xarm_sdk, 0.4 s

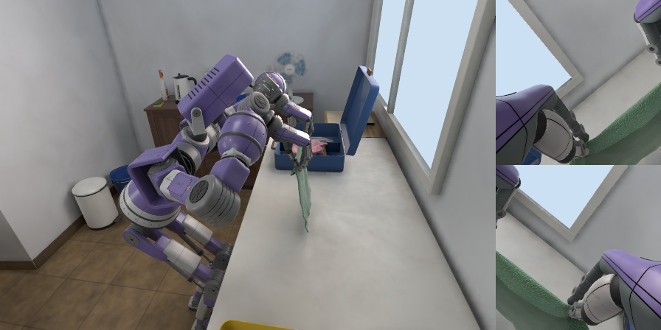R 490 -110 260, 12 0 -99, 99 11 12, 0, tips 16 40 125, 22 53 126, 2 49 125, -13 47 121. L 488 65 259, 13 0 -99, -99 10 -13, 0, tips 14 -36 125, 21 -52 126, 1 -50 125, -13 -47 122. Base. Camera 539 -868 690, -23 84 -49, 97 22 -7
right.set_servo_cartesian([490.1, -109.7, 259.9, 173.2, 0.9, 96.4])
right.set_gripper_position(0)
right.move_thumb(15.6, 40.1, 124.9)
right.move_index(22.1, 53.3, 126.4)
right.move_middle(1.8, 49.1, 125.0)
right.move_ring(-12.9, 47.0, 121.4)
left.set_servo_cartesian([487.7, 65.2, 258.9, -172.6, 0.7, -95.4])
left.set_gripper_position(0)
left.move_thumb(14.4, -36.3, 125.3)
left.move_index(21.4, -51.6, 126.0)
left.move_middle(1.4, -50.5, 125.3)
left.move_ring(-12.6, -46.9, 121.8)
base.move(0.0, 0.0, 0.0)

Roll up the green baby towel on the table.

right.set_servo_cartesian([489.0, -109.9, 260.4, 173.0, 0.9, 96.4])
right.move_thumb(19.9, 78.7, 104.0)
right.move_index(19.3, 29.7, 115.1)
right.move_middle(4.5, 39.3, 119.1)
right.move_ring(-12.8, 47.8, 121.9)
left.set_servo_cartesian([486.6, 65.4, 259.4, -172.5, 0.8, -95.3])
left.move_thumb(19.8, -76.3, 104.7)
left.move_index(18.3, -26.5, 114.0)
left.move_middle(4.8, -39.5, 119.1)
base.move(-70.3, -50.9, -0.1)
